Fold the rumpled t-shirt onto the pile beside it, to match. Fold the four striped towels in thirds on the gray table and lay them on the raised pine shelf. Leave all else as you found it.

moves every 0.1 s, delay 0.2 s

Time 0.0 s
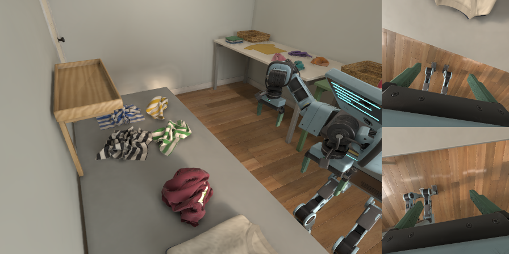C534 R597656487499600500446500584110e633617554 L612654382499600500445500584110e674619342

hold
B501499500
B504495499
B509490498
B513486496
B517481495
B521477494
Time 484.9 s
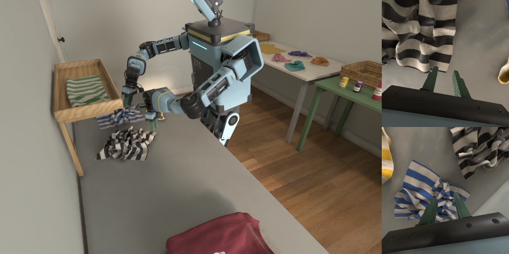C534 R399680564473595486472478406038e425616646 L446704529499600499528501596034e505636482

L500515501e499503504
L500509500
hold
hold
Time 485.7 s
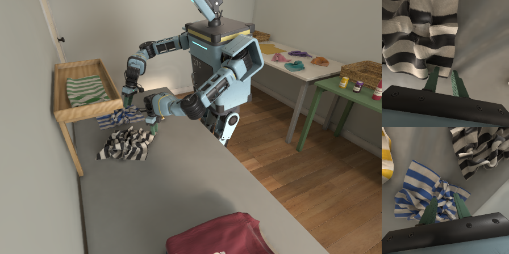C534 R399680563473595486472478406038e425616646 L446709529499600498528502596024e505637483

L500502498
L500502498500500500495
L500502498
L500502497501499499494
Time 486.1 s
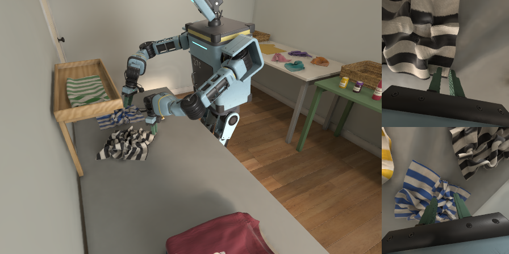C534 R399680564473595486472478406038e425616646 L446709529499600498528502596014e505637483

hold
L500502498500500500503
L500502498
hold
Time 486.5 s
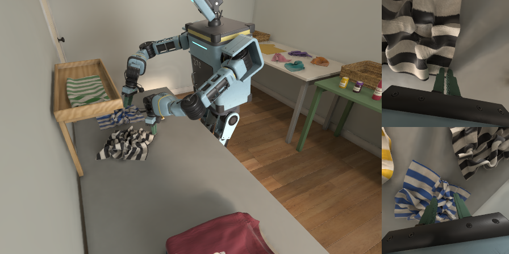C534 R399680563473595486472478406038e425616646 L446709528499600499528501596010e505637483

hold
L500500500
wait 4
L500501500502500499503
L500502501504500499500
L501502503503500499500
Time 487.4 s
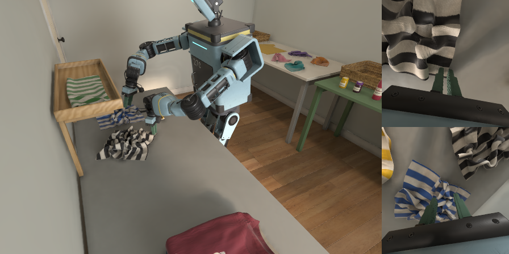C534 R399680563473595486472478406038e425616646 L446709528500600500528500596010e505637483

L502502505
L503502509
L504502511
L504502512
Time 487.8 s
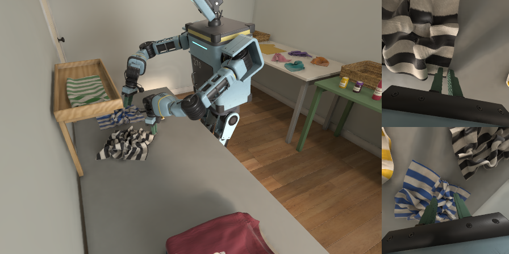C534 R399680563473595486472478406038e425616646 L446709530500600502528498596013e505638483

L504502512
L504502510
L503502507
L502498503
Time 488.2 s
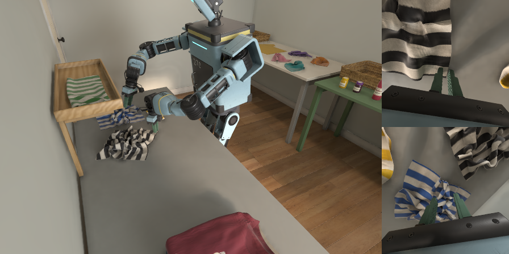C534 R399680563473595486472478406038e425616646 L447709535500600502528498596013e504638485

L501495500501500500510
L499491498500500500500
L499490498499500500518
L499491498
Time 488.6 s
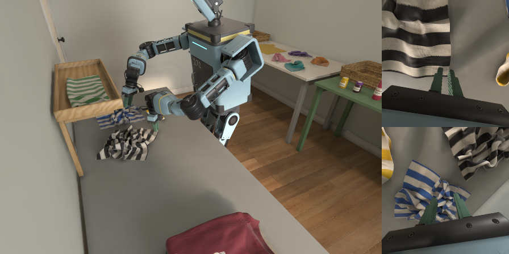C534 R399680563473595486472478406038e425616646 L448707535500600502528498596023e504638484

L499491497499500500508
L499491497
L500492497499500500500
L500495499
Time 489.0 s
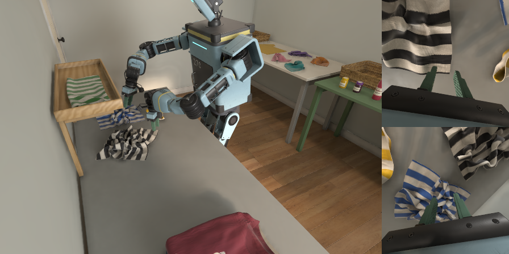C534 R399680563473595486472478406038e425616646 L447703534500600501528499596040e504636483

L500498500
hold
hold
L501505501500496500500
L502510502500491500500
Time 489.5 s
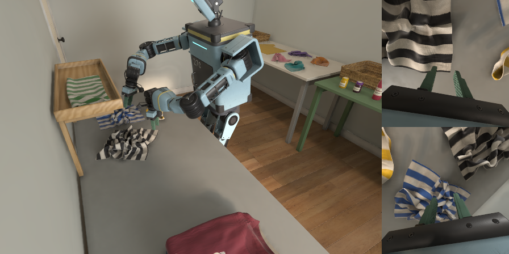C534 R399680563473595486472478406038e425616646 L447702534500600500528500596040e504635483

L502511502500489500500
L501510501499490500500
L500510501500494500500
L500510501500498500500
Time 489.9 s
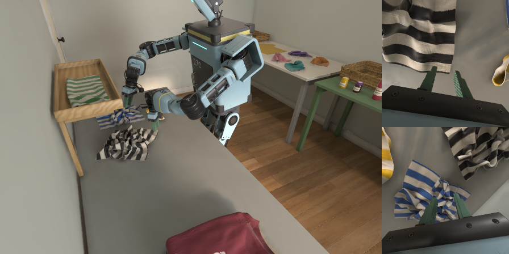C534 R399680563473595486472478406038e425616646 L448705534500600500516500599040e504638484

L500509500
L500508500
hold
hold
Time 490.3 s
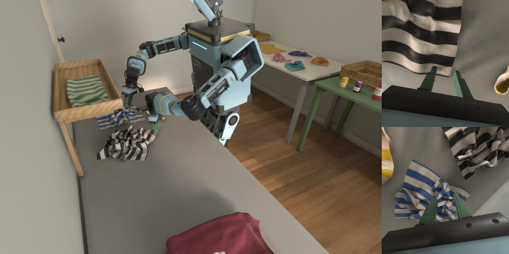C534 R399680563473595486472478406038e425616646 L448709534500600500513500599040e505640486

hold
hold
L501503499501500500495
L501503499501500500489
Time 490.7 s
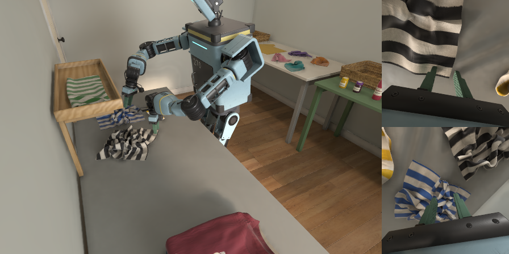C534 R399680563473595486472478406038e425616646 L448709534500600499512501599040e505640486

L500503498
L500503499500500500492
L500503498
L501503498501500500495
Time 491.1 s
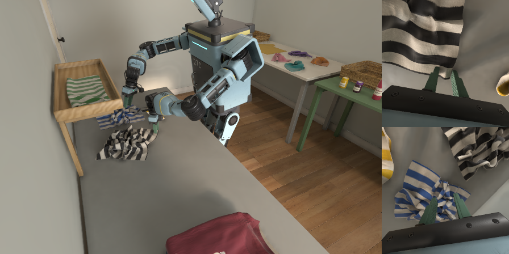C534 R399680563473595486472478406038e425616646 L448709533500600499512501599021e505640485

L500503497
L500503497500500500494
Le499497498
L501503497500500500497
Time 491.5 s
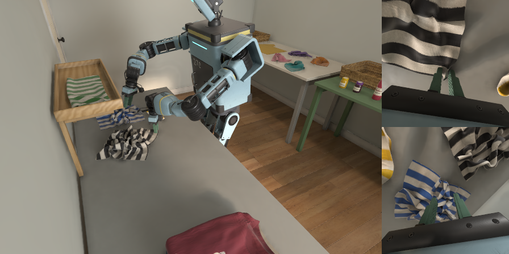C534 R399680563473595486472478406038e425616646 L448709533499600499512501599010e505640485

hold
L501503497501500499503
L501503498500500499495
hold
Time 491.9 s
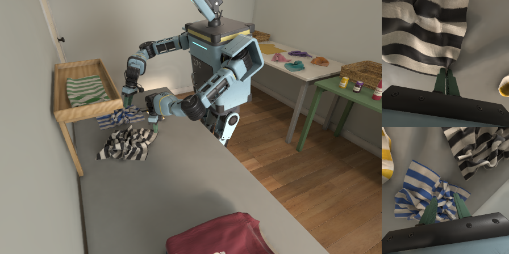C534 R399680564473595486472478406038e425616646 L448709532499600500512500599005e505639484

L500503498
hold
hold
hold
L501503499
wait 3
L508495500
L516488502
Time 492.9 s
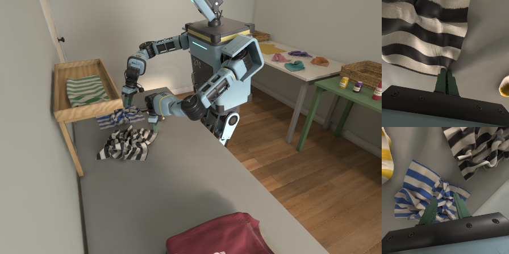C534 R399680563473595486472478406038e425616646 L448709532500600499512501599002e505639484

L520485503
L521487503
R501501499501499499500 L521491504
R502502498502497498500 L521495504
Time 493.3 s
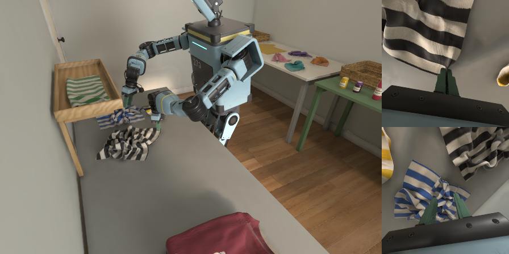C534 R399680563473595486472478406038e425616646 L454705533499600499512501599002e508638479

R502502496502497497500 L522497504501499500500
R503503495502497497500 L522496502500498500500
R505504492502497497500 L523496503500498500500
R506505490502497498500 L523497503
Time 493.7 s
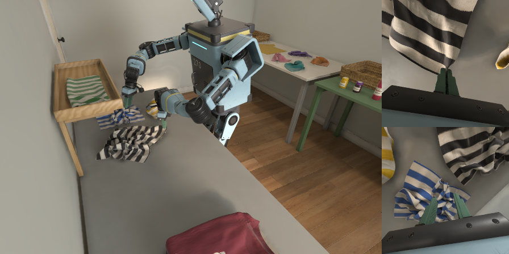C534 R400680562476596487475481405038e425616644 L463702535499600500511500599002e513639476

R506506488503497498500 L524498503500499499500
R507506486503496497500 L524498502500498499500e509500493
R507507485502497497500 L525498503
R508508484502497498500 L525498502500499500500
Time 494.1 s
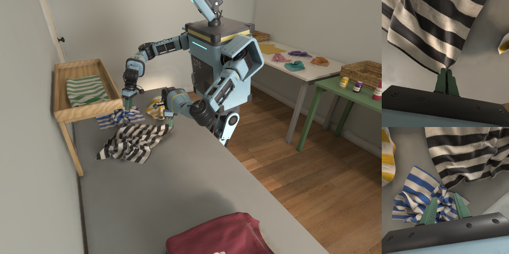C534 R402682558480597490479486403038e425617637 L474701536500600500509500600002e517640473

R509509482502497498500 L526499503500499500500
R510508480502497497500 L526499502500498500500
R510509478502497497500 L527499502
R510509479502497498500 L526500502500499499500
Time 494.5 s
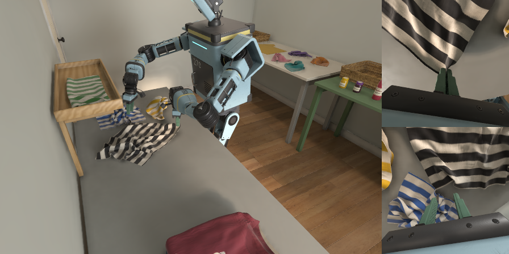C534 R406686550484598492483489402038e427619628 L484700537499600500507500600002e522641470

R506506487501498499500 L517500501
R502502496
hold
hold
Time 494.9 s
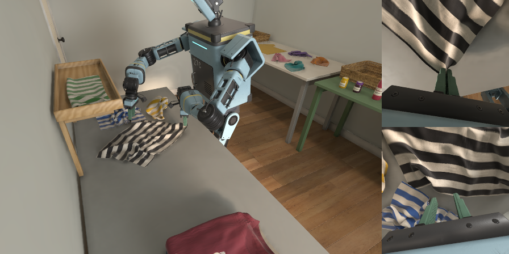C534 R409689543487599494486492401038e429621621 L493700538500600500506501600002e525643469

hold
hold
hold
R507500503501501499500 L504500491500502500500
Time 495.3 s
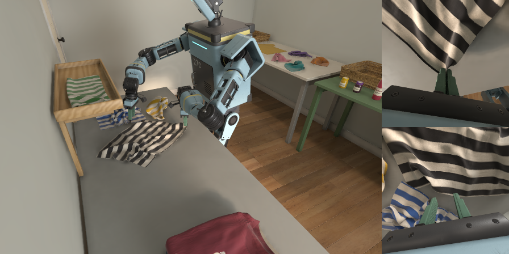C534 R409689543487599494486492401038e429621621 L493700538500600500506500600002e525643469

R515500506501503497500 L507501481500504500500
R519500506501504497500 L509501477501506500500
R518500507501504497500 L509500477500506500500e517487481
R518500507502504497500 L509500477500506500500e517486482
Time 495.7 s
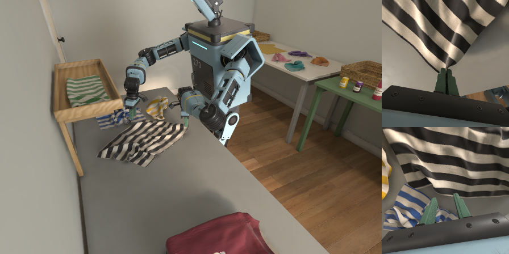C534 R413689545490599495483493402038e428621623 L495700533500600500510500600002e530640464

R518500507501504497500 L509500478500506500500e518487484
R519500507501504497500 L509500478500506500500
R518500507501504497500 L509500477500505500500
R518500506501504496500e499499503 L509501477500505500500
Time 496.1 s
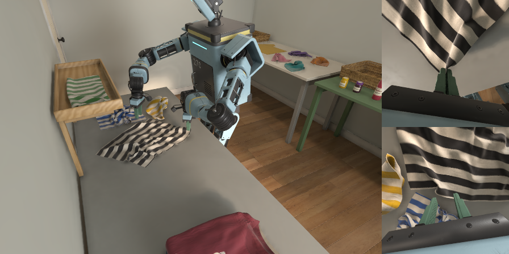C534 R421689548493600497477495403038e428623626 L499700523500600500519500598002e538634457

R518500507502504496500 L508500478500506500500
R518499507502504497500 L508500478500506500500
R517500506501503497500 L508500479500506500500
R511500504500502498500 L505500487
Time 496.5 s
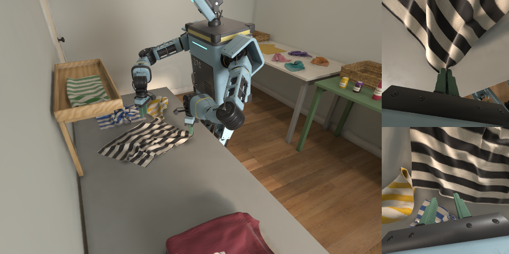C534 R429689551498600499471499404038e428623627 L503700514500600500527500596002e547629452

L502500495
hold
hold
hold
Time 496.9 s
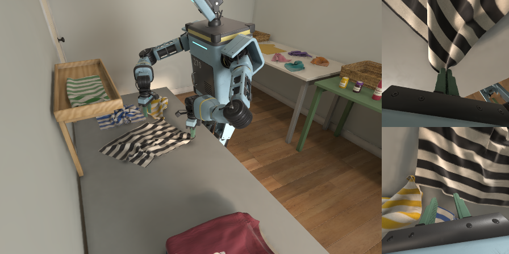C534 R433689552500600500469500405038e428623628 L505700509500600500531500595002e551627450

hold
R509501500500505500500 L502500494500504500500
R518503500500510500500 L504500487500509500500
R522504500500512500500 L506500484500510500500
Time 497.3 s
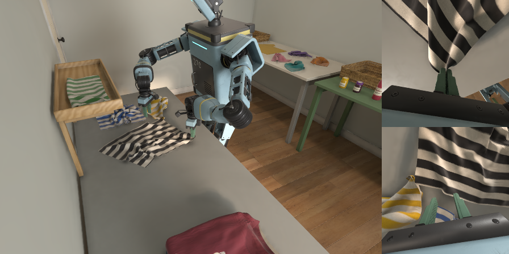C534 R434689552500600500466500406038e428624628 L505700508500600500533500594002e551627450

R522503499501512500500 L506500484500510500500
R522503499500511500500 L506500484500510500500
R522504500500511500500 L506501484500510500500
R522504500500512500500 L505501485500510500500
